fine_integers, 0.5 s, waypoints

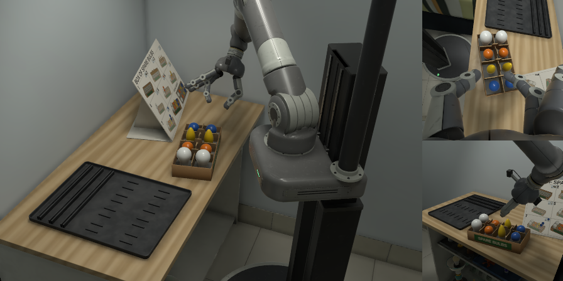R 204 -467 212, 38 52 -76, 88 -46 13, 48, tips 0 -37 176, 30 125 157, 0 35 178, -30 124 157. Base. Camera 455 1196 1160, -11 -82 -56, -99 12 3
20379,-46722,21169,-23125,-14719,-9354,4828,0,-3684,17579,3034,12489,15686,0,3475,17811,-3034,12437,15709,0,0,0

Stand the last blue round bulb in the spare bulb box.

done
